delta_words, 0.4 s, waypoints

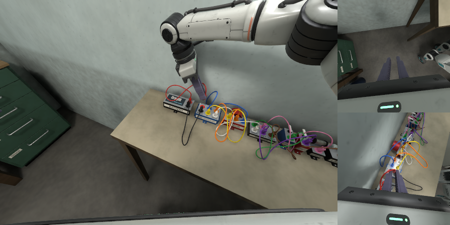R 138 338 380, 48 87 -9, -16 -2 -99, 11. L -561 290 255, 7 99 16, 92 0 -39, 21. Base. Head -2 50. Camera 1338, 0 76 65, 100 0 0

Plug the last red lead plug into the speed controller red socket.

R right 10 down 43 away 15 tipaway 0 close 11 L near 1 B500500500
